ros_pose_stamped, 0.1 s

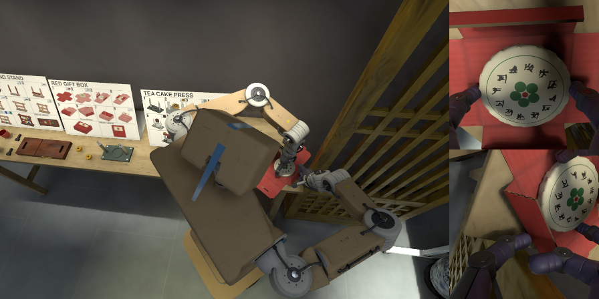R 401 -27 36, 14 42 -90, 28 85 44, 0, tips 0 0 146, 0 12 108. L 388 66 21, 0 0 -100, 98 20 0, 94, tips 0 56 147, 0 -54 148. Base. Camera -91 -234 1148, 23 42 -88, 82 -56 -5
right_pose: {position: {x: 0.4007, y: -0.0271, z: 0.0363}, orientation: {x: 0.156, y: 0.962, z: 0.223, w: 0.037}}
right_gripper: {position: 0.0000}
right_thumb: {thumb_x: 0.0000, thumb_y: -0.0004, thumb_z: 0.1461}
right_index: {index_x: 0.0000, index_y: 0.0116, index_z: 0.1082}
left_pose: {position: {x: 0.3877, y: 0.0655, z: 0.0208}, orientation: {x: -0.631, y: -0.776, z: 0.000, w: 0.002}}
left_gripper: {position: 0.0938}
left_thumb: {thumb_x: 0.0000, thumb_y: 0.0565, thumb_z: 0.1467}
left_index: {index_x: 0.0000, index_y: -0.0539, index_z: 0.1475}
base: {forward: 0.0000, left: 0.0000, turn_left: 0.000}

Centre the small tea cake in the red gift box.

right_thumb: {thumb_x: 0.0000, thumb_y: -0.0001, thumb_z: 0.1460}
right_index: {index_x: 0.0000, index_y: 0.0122, index_z: 0.1089}
left_pose: {position: {x: 0.3878, y: 0.0658, z: 0.0244}, orientation: {x: -0.631, y: -0.776, z: 0.001, w: 0.002}}
left_gripper: {position: 0.0788}
left_thumb: {thumb_x: 0.0000, thumb_y: 0.0379, thumb_z: 0.1468}
left_index: {index_x: 0.0000, index_y: -0.0271, index_z: 0.1458}
base: {forward: -0.0001, left: 0.0000, turn_left: 0.000}
